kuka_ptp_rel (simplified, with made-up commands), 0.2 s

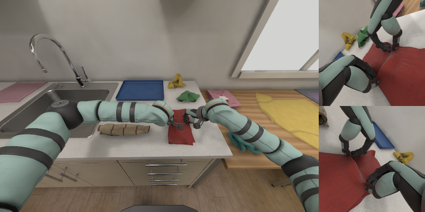R joints 46 50 -33 117 74 -90 62, 502 -147 922, 0 7 -100, 91 41 3, 1, tips 14 36 102, 18 48 104, 4 52 103. L joints 86 31 -77 103 69 -84 105, 494 -56 922, 0 -7 -100, -95 31 -3, 2, tips 13 -35 102, 17 -49 104, 4 -51 103. Torso joints 235. Base. Head 0 35. Camera 152 -1 1365, 73 0 -68, 0 -100 0

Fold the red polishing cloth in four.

R: GRIP(0.0)
R: SET_thumb({thumb_x 1.3, thumb_y 8.7, thumb_z -4.5})
R: SET_index({index_x -0.6, index_y -6.4, index_z -2.4})
R: SET_middle({middle_x 0.0, middle_y -3.2, middle_z -0.9})
L: GRIP(0.0)
L: SET_thumb({thumb_x 1.2, thumb_y -8.8, thumb_z -5.8})
L: SET_index({index_x -0.3, index_y 6.9, index_z -3.0})
L: SET_middle({middle_x 0.0, middle_y 2.5, middle_z -0.8})
